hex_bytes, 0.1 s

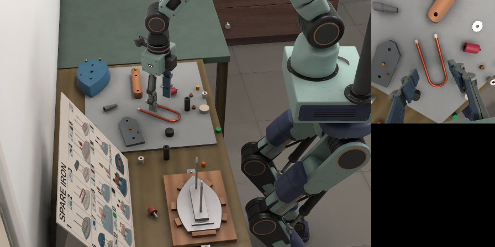R -71 1141 1396, 0 100 0, 49 0 87, 67. Base. Camera 1988, 0 66 75, 100 -1 0

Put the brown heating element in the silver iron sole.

80080080080080080083B800800800
